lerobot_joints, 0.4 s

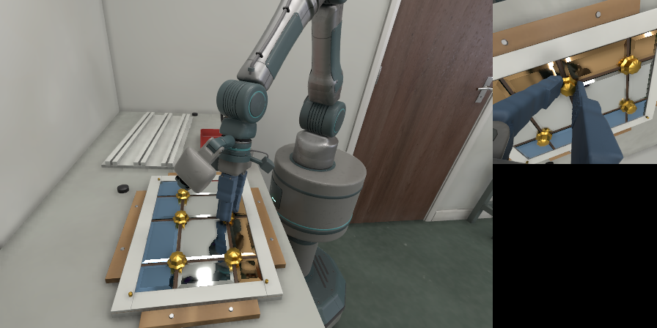R joints -44 20 116 5 33 72, 392 363 33, 11 17 -98, 51 84 20, 22. Torso joints 44. Base. Camera 440 808 405, -17 -86 -48, -99 15 8
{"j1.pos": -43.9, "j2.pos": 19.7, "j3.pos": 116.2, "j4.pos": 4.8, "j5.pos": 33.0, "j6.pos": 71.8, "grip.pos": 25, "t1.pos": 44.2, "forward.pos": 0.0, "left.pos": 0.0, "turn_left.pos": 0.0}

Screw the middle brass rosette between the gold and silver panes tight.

{"j1.pos": -47.6, "j2.pos": 19.9, "j3.pos": 115.9, "j4.pos": -12.0, "j5.pos": 34.8, "j6.pos": 135.5, "grip.pos": 0, "t1.pos": 44.2, "forward.pos": 0.1, "left.pos": 0.0, "turn_left.pos": 0.0}
